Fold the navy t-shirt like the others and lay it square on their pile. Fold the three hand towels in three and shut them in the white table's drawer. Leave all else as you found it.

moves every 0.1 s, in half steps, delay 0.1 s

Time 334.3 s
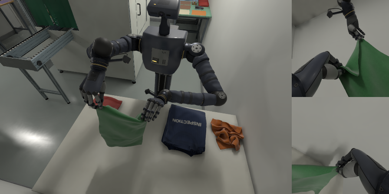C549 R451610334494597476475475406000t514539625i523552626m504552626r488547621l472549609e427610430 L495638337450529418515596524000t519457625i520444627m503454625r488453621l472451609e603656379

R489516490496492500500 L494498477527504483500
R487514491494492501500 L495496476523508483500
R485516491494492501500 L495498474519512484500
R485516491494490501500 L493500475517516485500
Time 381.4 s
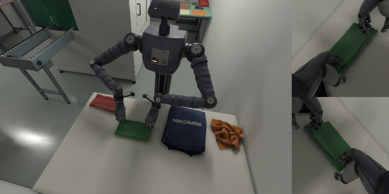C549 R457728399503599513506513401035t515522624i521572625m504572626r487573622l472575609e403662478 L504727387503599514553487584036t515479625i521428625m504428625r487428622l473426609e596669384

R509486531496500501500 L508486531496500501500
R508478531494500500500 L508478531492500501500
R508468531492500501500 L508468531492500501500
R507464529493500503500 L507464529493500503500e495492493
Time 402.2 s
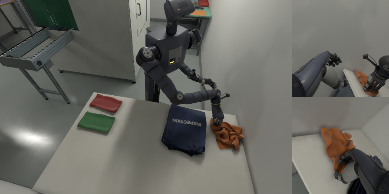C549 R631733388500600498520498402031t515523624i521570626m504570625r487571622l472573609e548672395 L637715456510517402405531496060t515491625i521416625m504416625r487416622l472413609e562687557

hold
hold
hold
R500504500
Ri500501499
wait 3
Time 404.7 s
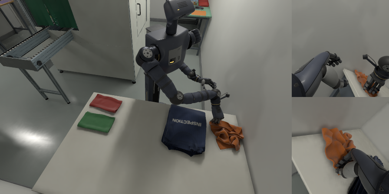C549 R631733388501600497520497402001t515537626i521552626m504553626r487547621l472549610e548672395 L637715456510517402405531496060t515491625i521416625m504416625r487416622l472413609e562687557

Rt502523491i498487495m501494496
Rt504534484i498481492m501491495
Rt505538481i498479490m501490495
hold
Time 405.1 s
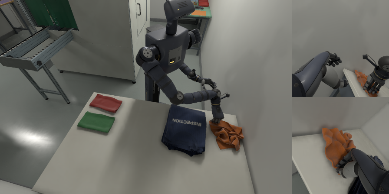C549 R631733388501600497520497402000t514539625i520552626m503551625r487547621l472549610e548672395 L637715456510517402405531496060t515491625i521416625m504416625r487416622l472413609e562687557

hold
Ri498478490
R498504499
R498500499
R498496499t505527485m501493496
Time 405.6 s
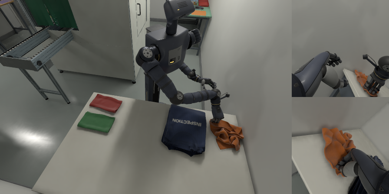C549 R631733388501600498520497402000t514548622i521548625m504548624r487547621l472549610e548672395 L637715456510517402405531496060t515491625i521416625m504416625r487416622l472413609e562687557

R498490499
R500484500t506526486m501492496
R501478503498492499500
R501472506496482499500
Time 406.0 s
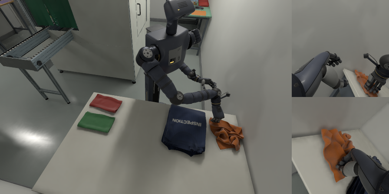C549 R631731388500600498521498402000t513549622i522548625m503549624r487547621l472549610e548672395 L637715456510517402405531496060t515491625i521416625m504416625r487416622l472413609e562687557

R502468508494478498500
R503464514495478497500
R505460518495478497500t502495502i499501500m501501501r500503500l500504500
R505458518496478499500e495478479
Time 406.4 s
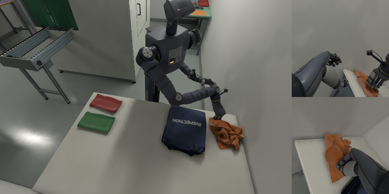C549 R632724390503600494536493407000t513549622i522548625m503549624r487547621l472549610e545670391 L637715456510517402405531496060t515491625i521416625m504416625r487416622l472413609e562687557

R505458521496478499500t503501500i499497499m501500500e495476479
R505456521495478497500t504514494i499489495m501496497e496478481
R503458521495478497500t502509496i499491496m500498498
R503456521493476495500t502503498i499495498m500499499
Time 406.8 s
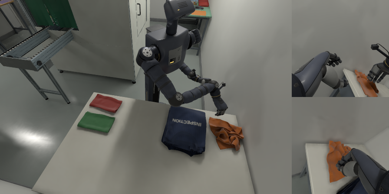C549 R633715395506599490550489414000t514548622i522551626m504550625r487550621l472552610e544665387 L637715456510517402405531496060t515491625i521416625m504416625r487416622l472413609e562687557

R504456522495476494500t501498500i499497499m500500501
R503456524495476494500t501497500i500498499
R502456526495476494500i500498499m500501500
R502456526493476493500t500499500i500498500
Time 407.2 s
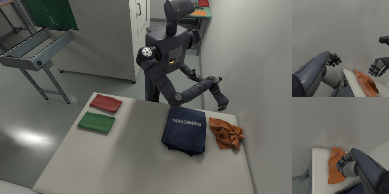C549 R634705400512599488564483425000t514546622i523552626m503550626r487550621l472552610e542662383 L637715456510517402405531496060t515491625i521416625m504416625r487416622l472413609e562687557

R504454527493478493500t500499500e496474485
R504454529495478494500
R504452529495476494500
R504452529493476493500t500499500m499501501
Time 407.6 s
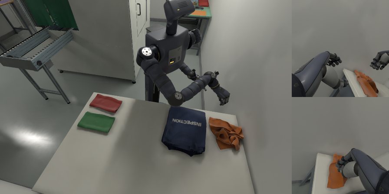C549 R635695405519597485575476438000t514546622i523552626m503550625r487550621l472552610e541657380 L637715456510517402405531496060t515491625i521416625m504416625r487416622l472413609e562687557

R503450531493476493500i500499500
R501452530495478494500t500499500
R501468520498486496500
R502488508499494497500e501488496
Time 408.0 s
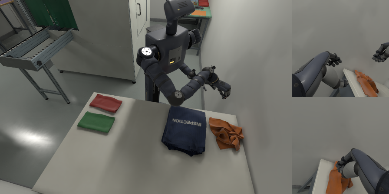C549 R636685411526595484582469452000t513545622i523551626m502551626r487550621l472552610e541653378 L637715456510517402405531496060t515491625i521416625m504416625r487416622l472413609e562687557

hold
Rm501500500
R498504499502502501500i501501500m500499500r500501500
R496524485502510504500t500494501i500505501m500504500r500505501l499505500
